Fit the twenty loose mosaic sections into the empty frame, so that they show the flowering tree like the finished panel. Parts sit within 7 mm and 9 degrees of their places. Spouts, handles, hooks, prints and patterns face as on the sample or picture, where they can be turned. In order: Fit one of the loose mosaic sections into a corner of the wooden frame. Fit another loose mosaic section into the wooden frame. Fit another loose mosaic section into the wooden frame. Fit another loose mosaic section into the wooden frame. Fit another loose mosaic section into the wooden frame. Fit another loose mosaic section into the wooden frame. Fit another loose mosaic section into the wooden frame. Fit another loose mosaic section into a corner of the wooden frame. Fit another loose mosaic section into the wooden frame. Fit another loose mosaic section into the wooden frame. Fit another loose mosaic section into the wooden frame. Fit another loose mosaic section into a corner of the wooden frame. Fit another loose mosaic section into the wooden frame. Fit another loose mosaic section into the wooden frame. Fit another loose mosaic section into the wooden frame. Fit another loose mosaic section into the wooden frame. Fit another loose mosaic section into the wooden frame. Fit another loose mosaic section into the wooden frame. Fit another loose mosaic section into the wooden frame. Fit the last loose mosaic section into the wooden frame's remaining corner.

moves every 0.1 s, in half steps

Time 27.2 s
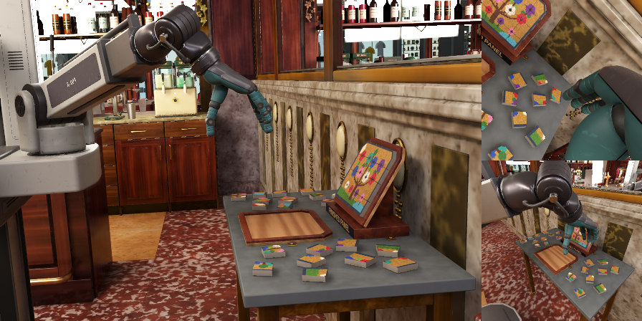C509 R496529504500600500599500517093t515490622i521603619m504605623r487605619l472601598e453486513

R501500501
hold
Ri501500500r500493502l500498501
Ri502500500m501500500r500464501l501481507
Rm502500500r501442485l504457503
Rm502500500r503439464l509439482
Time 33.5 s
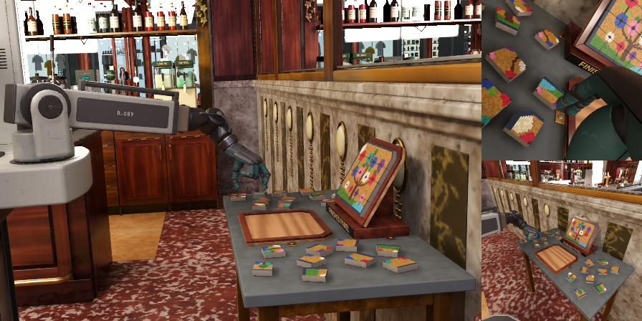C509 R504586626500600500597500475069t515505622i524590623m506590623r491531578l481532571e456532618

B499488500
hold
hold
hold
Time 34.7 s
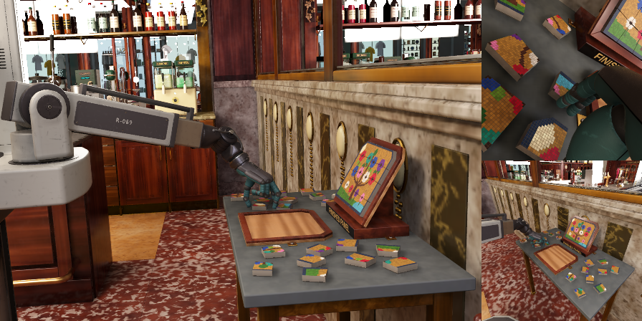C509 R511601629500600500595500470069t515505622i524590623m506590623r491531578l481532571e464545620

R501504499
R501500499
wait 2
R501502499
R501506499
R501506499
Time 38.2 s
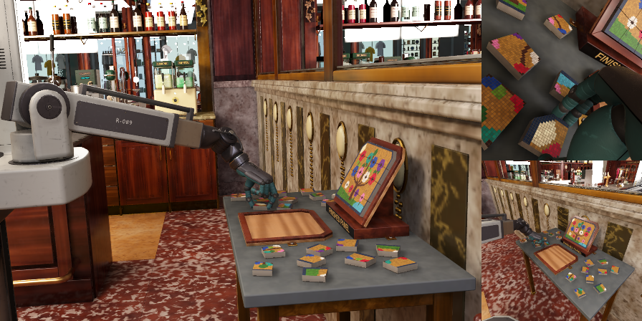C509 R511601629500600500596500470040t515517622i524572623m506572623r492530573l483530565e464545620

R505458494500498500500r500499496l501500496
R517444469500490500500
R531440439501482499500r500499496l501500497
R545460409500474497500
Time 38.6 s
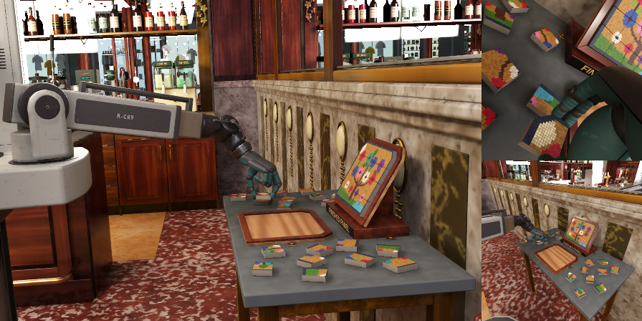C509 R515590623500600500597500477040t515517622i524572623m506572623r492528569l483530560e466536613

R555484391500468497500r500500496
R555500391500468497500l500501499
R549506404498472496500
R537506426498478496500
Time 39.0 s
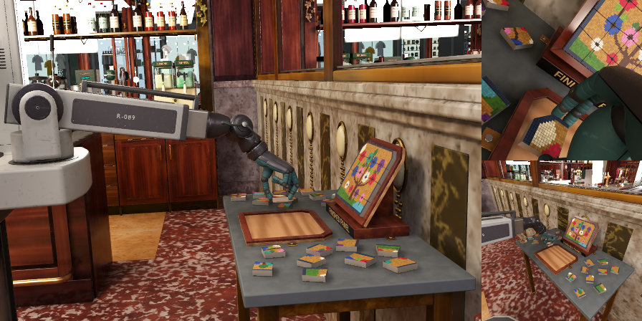C509 R526589601502600500600498500040t515517622i524572623m506572623r492528566l483531557e474535590

R524504449500486497500t502520495r500500497
R513502474499492499500
R505500491499498499500
hold
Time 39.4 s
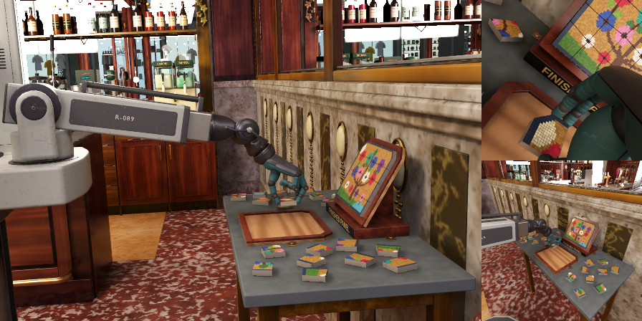C509 R529589594503600500600497507040t515517622i524572623m506572623r492528564l483531557e476536583

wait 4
R500500500
hold
hold
hold
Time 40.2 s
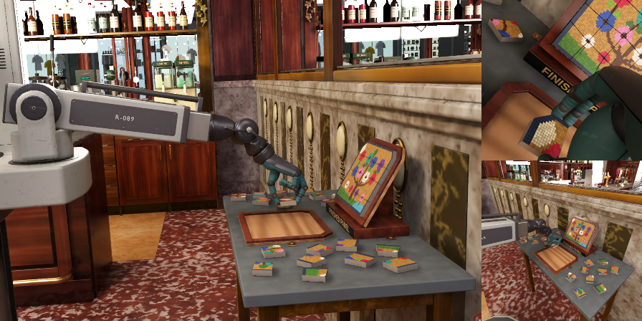C509 R529589595504600500600496506040t515517622i524572623m506572623r492528564l483531557e476536583

R512506508
R524514519
R537520528
R543522530501500499500
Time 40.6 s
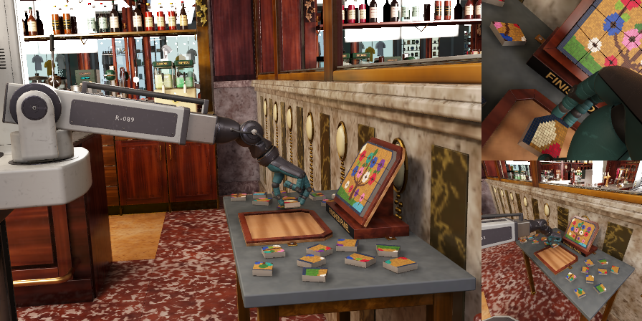C509 R532591597504600500600497506040t515517622i524572623m506572623r492528564l483531557e480538587

R538520526
R526516519
R513516509
R504518501
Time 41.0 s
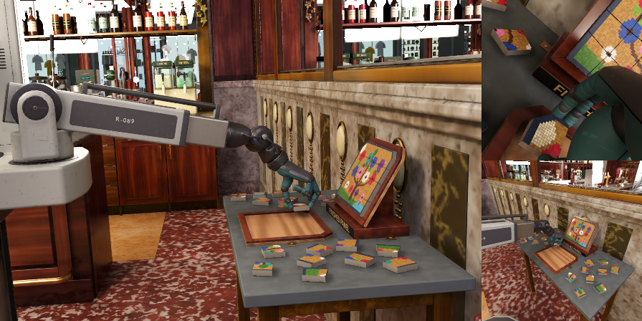C509 R539596603504600500600496506040t515517622i524572623m506572623r492528564l483531557e486542590

R503516500t503520496r499501498l501500500
R504514501
R506508503
R506504503
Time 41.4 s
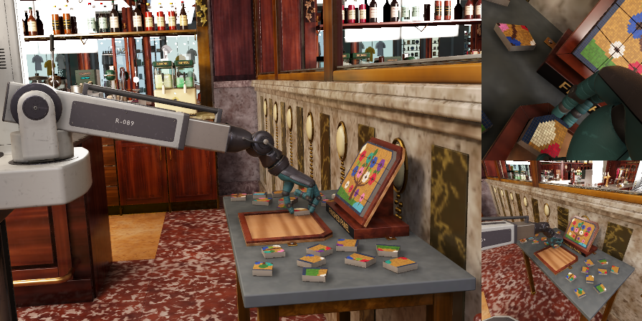C509 R539599603504600500600496506040t517517622i524571623m506572623r492529564l483531556e487545591

hold
hold
R503502500t500515497i499493499m499493498r500500499
R503502500501498501500t500505500i500498500m500498500l500500501
Rt500499500i500501500m500501500r499500500l499500500
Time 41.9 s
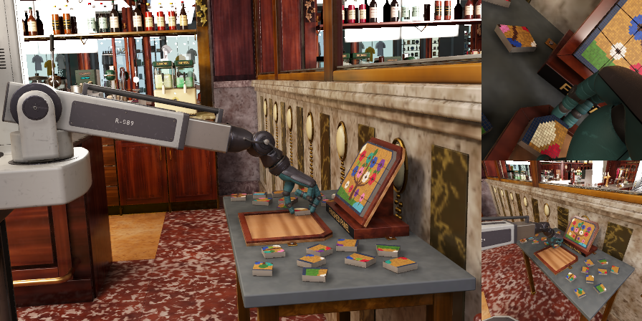C509 R540599603504600501600496507041t516516622i524572623m506571623r492529564l483531556e487545591

Rr499500500l501500500
Ri500501500m500501500r500500499l501500500
R501500499t500499500i500501500m500502500r501500500l501500500
R501482499t500497500i500503500m500504500
R501462490499502501500t500494500i500508500m500510500r500500503l500500502
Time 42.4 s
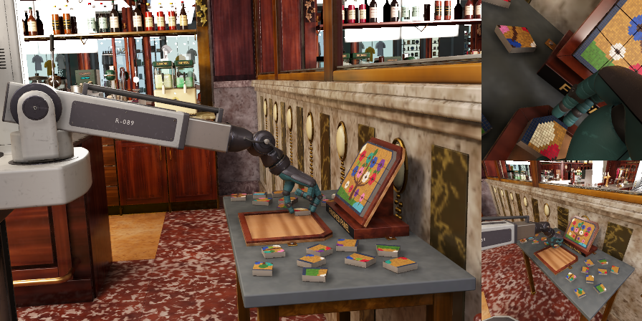C509 R540598603504600501600496507046t516513622i524574623m506574623r493529564l483531556e488543591

R498452460499512501500t499493500i500511500m500512500l500500508
R496456427501524501500t499494500i500511500m500511500r499501509l500499508
R498472395501534501500t499498500r499501506l500501507
R502490375501540501500i500504500r499501504l500501504
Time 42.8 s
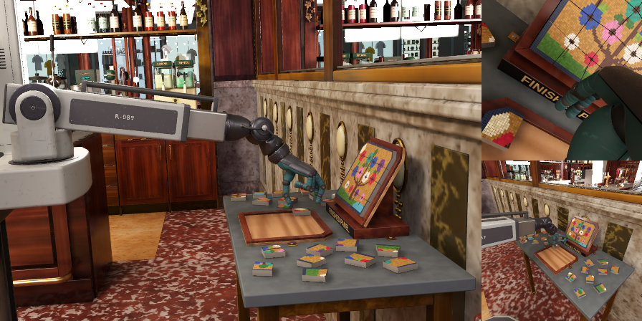C509 R539589589503600501600497492065t516506622i524586623m506587623r492529572l482530564e486536582

R512498368501544501500r500501503
R517500367499544501500t500501500r500501503l500501502
R526500370499544501500r500501503l500501502
R533502371499544501500r500501503l500501505
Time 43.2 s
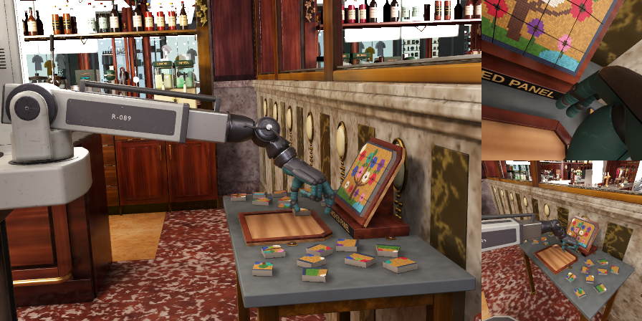C509 R542589562502600501592498461065t515507622i524588623m506587623r492530575l482532566e490535567

R540502372499542501500
R547502373499540501500l500501502
R553502376499540501500l500500501
R558502380499540501500
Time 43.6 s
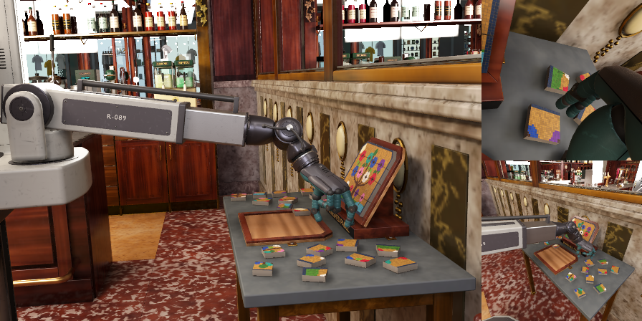C509 R550589538501600501578500438065t515507622i524588623m506587623r492531578l482532570e503535551

R564500382499540501500
R568500386499538501500
R566502398499534501500
R559502414497528500500
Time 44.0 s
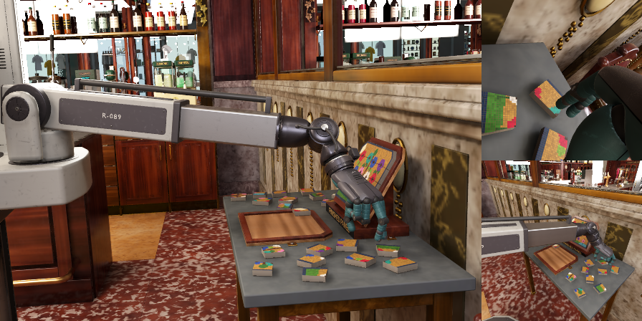C509 R565589511500600502556501417065t515507622i524588623m506587623r492531578l482532570e522535536

R546502434497522500500
R535500456499514501500
R519500476
R505500494499502499500
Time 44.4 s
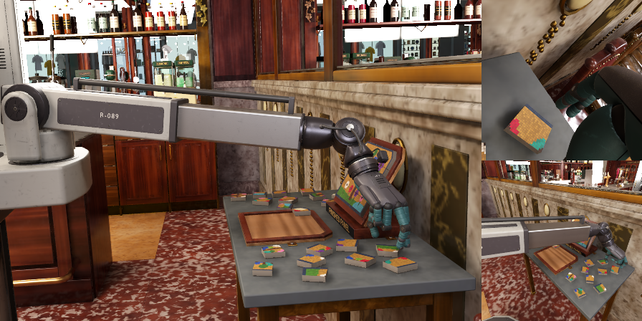C509 R572589501500600501546501411065t515507622i524588623m506587623r492531578l482532570e532536529

hold
hold
R515518495500504500500t500502500i500499500m500498500
R528536490500508500500t500505500i500496500m500495500
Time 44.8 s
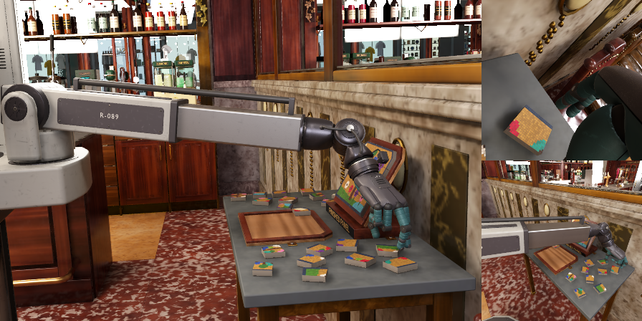C509 R572589501501600500545500411065t515507622i524588623m506587623r492531578l482532570e533537529

R528548493499508501500i500496500
R518548495500506500500i500496500m500495500
R508538497t500502500i500496500m500495500
R504524498i500496500m500495500
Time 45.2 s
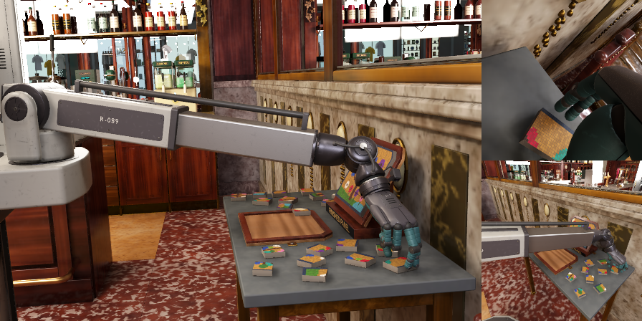C509 R577600499500600501541500409054t515512622i524582623m506581623r492531578l482532570e539545528

Rt500502500i500496500m500495500
R500502500t500503500i500496500m500495500
Rt500504500i500496500m500495500
Ri500496500m500495500
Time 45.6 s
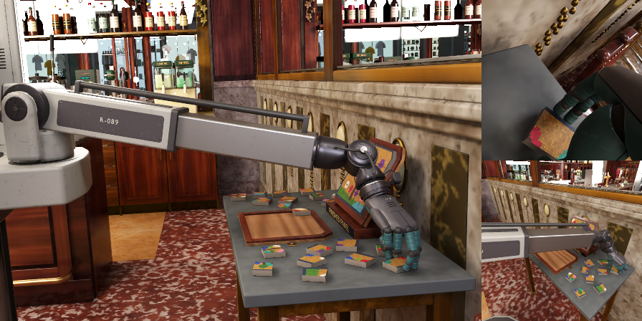C509 R577601499500600500541500409047t515515622i524578623m506576623r492531578l482532570e539547528

Rt500503500i500495500m500495500
Rt499503500i500494500m500495500
Rt499499500i500494500m501500500
Rt500502500i500498500m500499500
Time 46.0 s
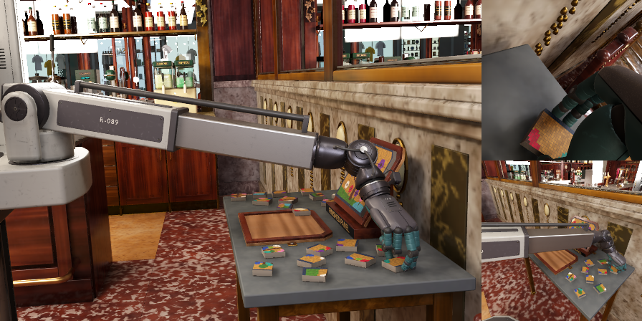C509 R577601499500600501541500409041t515516623i524572623m506572623r492531578l482532570e539546528

Rt501510498i500497499m500496498r500500499l501500499
Rt502518496i499494499m500492498r500499496l501499497
Rt502521495i499491498m500490497l502499496
Ri499490498r500499496l502499496
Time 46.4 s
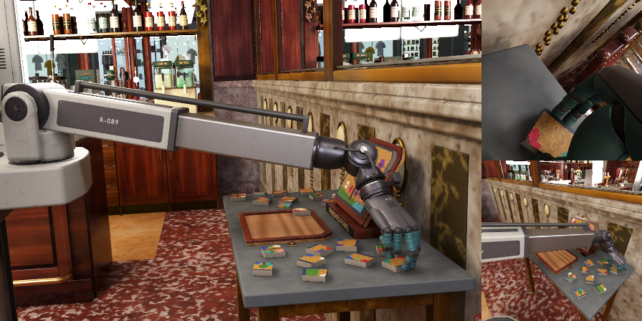C509 R577601499500600501541500409039t515518622i524572623m507571623r492531575l482531567e539547528

R500496500i499489498m499489497r500499496l502500496
R499480501r500499496l501499496
R492464509500496500500t502520495r500499496l501499496
R469462531500488500500r500499496l501499496
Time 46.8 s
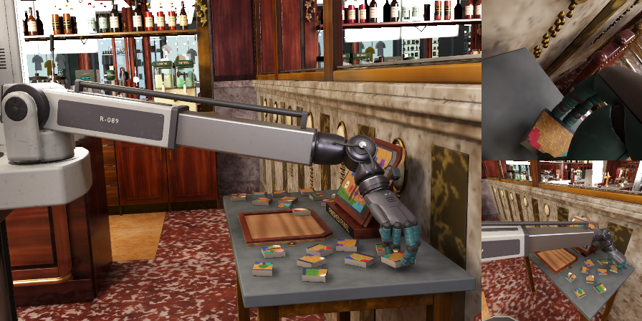C509 R577597500500600501542500409038t515518622i524572623m506571623r492529571l484530562e538543529

R442470555500480500500r500499496
R422484575500472500500r500499496
R415494588500466500500t501520495r500499496l500501499
R416500596500464500500
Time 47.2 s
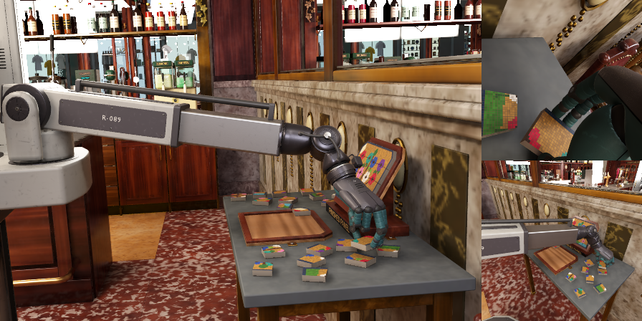C509 R562593515501600500559500419038t516518622i524572623m506571623r492528568l484530559e518539539

R420500597500462500500
R426500603501460499500r499500497l500501499
R432500608501458499500
R441500613503456500500
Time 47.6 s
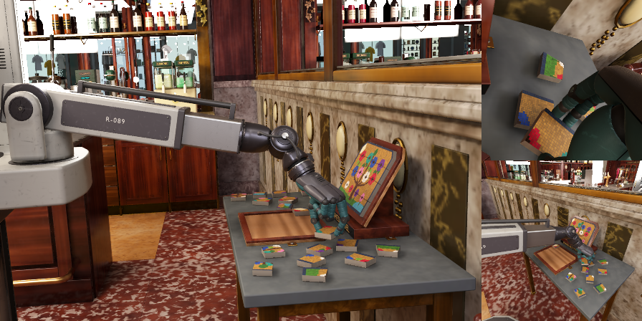C509 R545593537502600500579498439038t516518622i524572623m506571623r492528565l483531557e496539552

R449500616501454501500
R462500619500452500500
R474500625501450499500r500501498
R488500627501450499500
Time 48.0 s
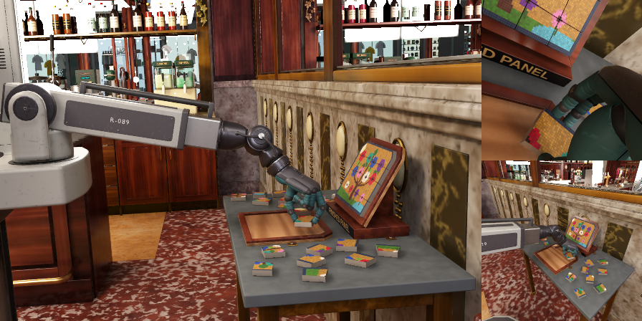C509 R537593559502600500594498466038t515518622i524572623m506571623r492528565l483531557e483539565

R502502626501450499500
R516506614501454499500
R523508597503460500500
R523506572503470500500
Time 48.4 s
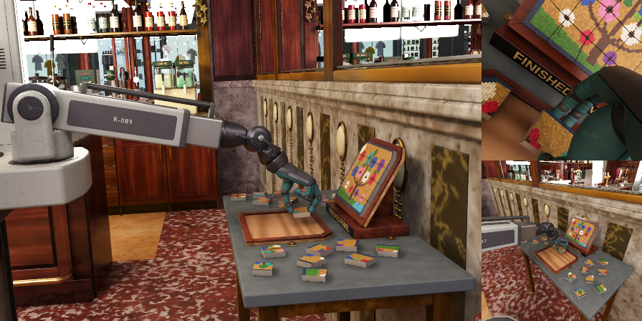C509 R538594586503600500600497503038t515518622i524572623m506571623r492529564l483531556e485540577

R519502550501478499500
R513500528
R506500508501496501500
hold
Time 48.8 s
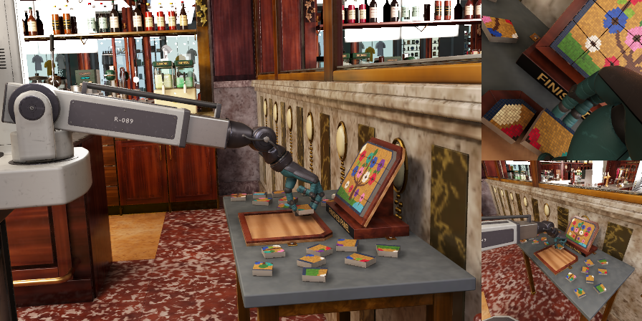C509 R540594593503600501599497513038t515518622i524572623m506571623r492529564l483531556e488540581

hold
hold
hold
R501510499499500499500
R501520499497500497500
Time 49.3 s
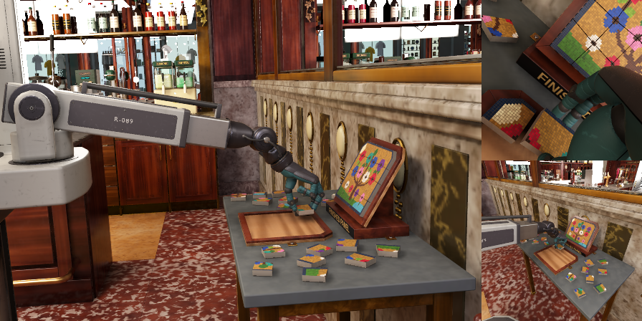C509 R540595593503600501599497513038t515518622i524572623m506571623r492529564l483531556e488541581

R503522500497500497500
R503516503
R504508504
R504502504
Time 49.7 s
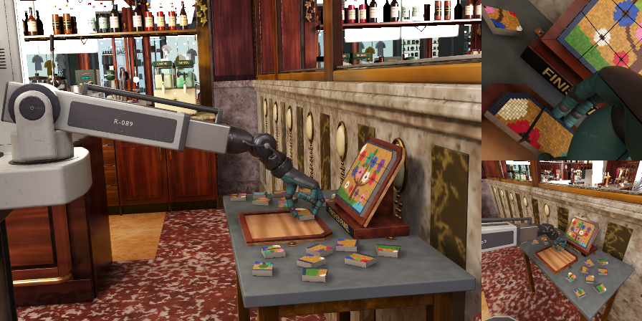C509 R541599594505600500599495513038t515518622i524572623m506571623r492529564l483531556e488544582

hold
R503500500
hold
hold
R501502499t501516497i499493499m500493498
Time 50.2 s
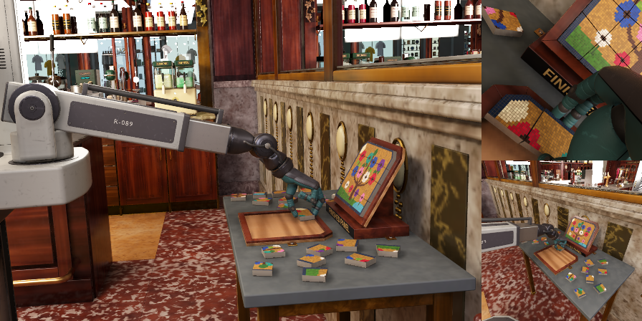C509 R541599594505600500599496513038t515517622i524571623m506570623r492529564l483531556e488544582

Rt500505499i500498500m500498499r500500499
Rt500499500i500501500m500501500r500500501l499500500
Rr499500500l499500500
Rt500499500i500501500m500501500r500500499l501500500
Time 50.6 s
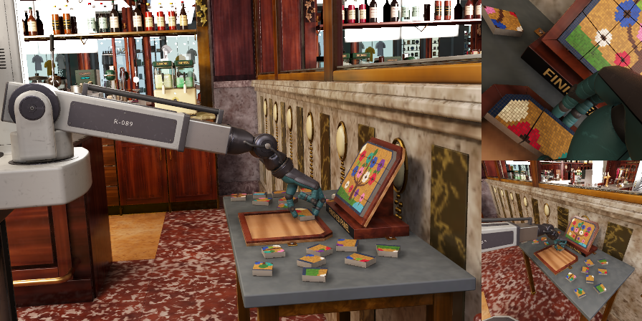C509 R541599594505600500599496513042t515515622i524573623m506572623r492529565l482531556e488545582

R501498499i500501500m500501500r500500499l501500500
R501482499t500497500i500503500m500503500
R502464491500502500500t500494500i500507500m500508500r500500503l500500502
R505454467500510500500t500492500i500510500m500512500r500499505l500500508
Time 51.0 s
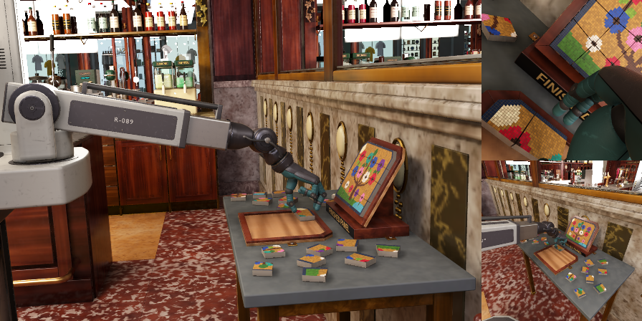C509 R541594593505600499599495512051t516511622i524578623m506577623r492528566l483531557e488541582

R510454436501520501500t500491500i500512500m500513500r499502509l500500510
R514470407501528501500t499493500i500510500m500511500l500501510
R516488390501532501500t500497500i500507500r500501504
R518498382501536501500r500501503l500501504
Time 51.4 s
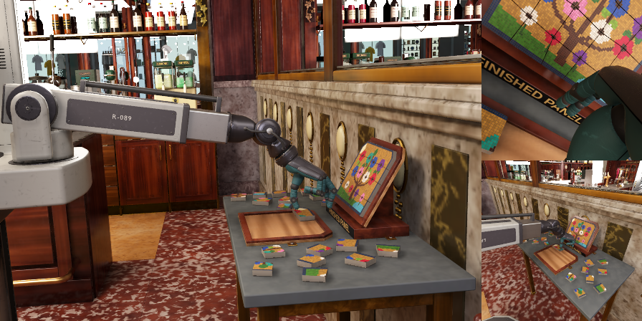C509 R544588573504600500600496491071t515503622i524590623m506590623r492530575l482532567e489536571

R518500379500536503500t500501500r500501503
R517500380500536503500l500501502
R517500380499536501500l500501502
R518502379499538501500
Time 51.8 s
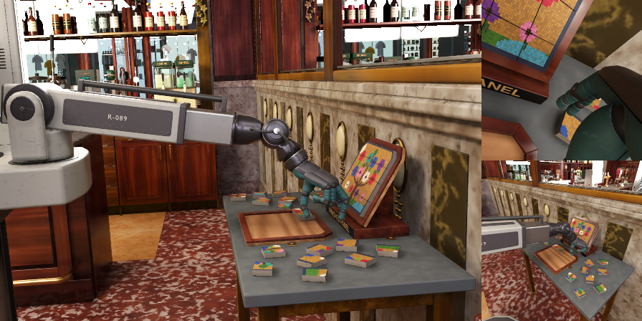C509 R547588547502600500594498465071t515504622i524590623m506590623r491531578l482533569e494535556

R518502379499538501500
R517502380500536503500l500500501
R517502383500536503500
R517502392499534501500
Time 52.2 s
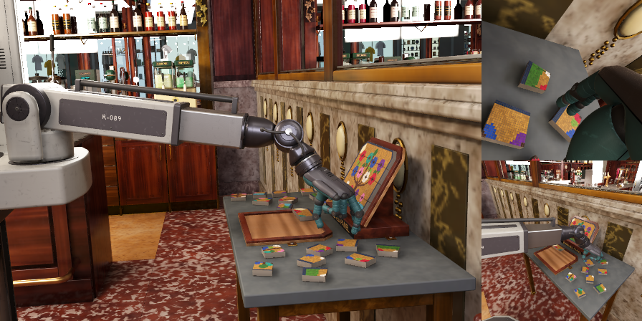C509 R550588522501600501581500441071t515504622i524590623m506590623r491531578l482532570e501535540

R515502406499528501500
R511500429499522501500
R507500450497516500500
R504500474
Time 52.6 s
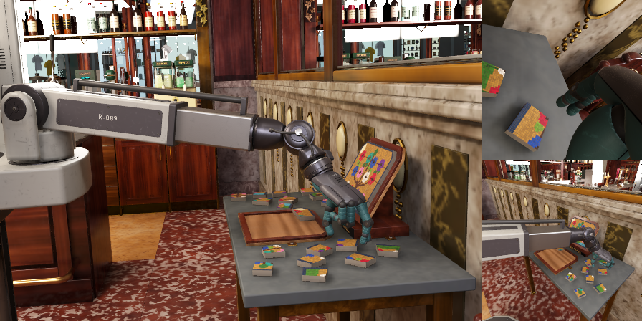C509 R552588508500600501572500430071t515504622i524590623m506590623r491531578l482532570e506535531

hold
hold
hold
R519518503t500504500i500497500m500497500
R536536505t500505500i500496501m500495500
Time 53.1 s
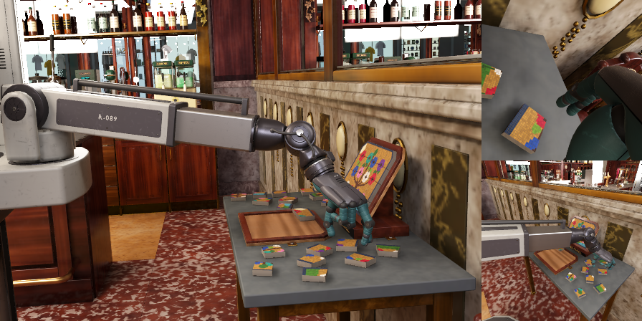C509 R554590508500600500571500430070t515505622i524590623m506590623r491531578l482532570e507536530

R537550504t500505500i500495500
R524554503i500495500m500495500
R511540502t500502500m500495500
R503524500t500502500i500496500m500495500
